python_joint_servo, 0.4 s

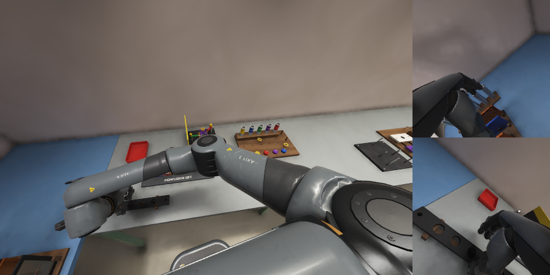R joints 72 -8 -79 71 -148 93 -78, 399 231 66, -1 -2 -100, 99 -16 -1, 60, tips 16 9 124, 27 85 125, 6 85 125, -13 40 67. L joints 35 141 -62 111 -91 52 -101, 349 603 287, 0 0 -100, -23 -97 0, 96, tips 17 13 122, 29 -106 123, 6 -107 125, -18 -107 121. Torso joints 658. Base. Head -17 48. Camera 126 -23 651, 64 -20 -74, -30 -95 0
right.servo_j([1.259, -0.131, -1.381, 1.240, -2.580, 1.619, -1.365])
right.gripper.move(0.060)
right.move_thumb(0.016, 0.009, 0.124)
right.move_index(0.027, 0.085, 0.125)
right.move_middle(0.006, 0.085, 0.125)
right.move_ring(-0.013, 0.040, 0.067)
left.servo_j([0.614, 2.463, -1.080, 1.936, -1.596, 0.913, -1.759])
left.gripper.move(0.096)
left.move_thumb(0.017, 0.013, 0.122)
left.move_index(0.029, -0.106, 0.123)
left.move_middle(0.006, -0.107, 0.125)
left.move_ring(-0.018, -0.107, 0.121)
torso.move(0.658)
base.move(0.000, 0.000, 0.000)
head.move(-0.302, 0.834)

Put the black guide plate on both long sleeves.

right.servo_j([1.250, -0.136, -1.391, 1.230, -2.585, 1.609, -1.360])
right.move_thumb(0.016, 0.010, 0.124)
left.servo_j([0.613, 2.462, -1.081, 1.937, -1.598, 0.912, -1.757])
